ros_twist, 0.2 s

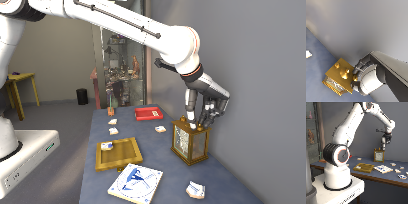R 770 82 159, -2 1 -100, 83 56 -1, 26, tips 21 42 177, 34 90 178, 9 90 178, -14 59 84, -31 57 76. Base. Camera 627 -439 398, -4 95 -30, 100 4 -1

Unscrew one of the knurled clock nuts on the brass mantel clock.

twist: {linear: {x: -0.002, y: -0.001, z: -0.004}, angular: {x: -0.01, y: 0.02, z: -0.97}}
gripper: {position: 0.026}
thumb: {thumb_x: 0.000, thumb_y: 0.000, thumb_z: 0.000}
index: {index_x: 0.000, index_y: 0.000, index_z: 0.000}
middle: {middle_x: 0.000, middle_y: 0.000, middle_z: 0.000}
ring: {ring_x: 0.001, ring_y: -0.010, ring_z: 0.031}
little: {little_x: 0.003, little_y: -0.006, little_z: 0.020}
cmd_vel: {linear: {x: 0.000, y: 0.000}, angular: {z: 0.00}}
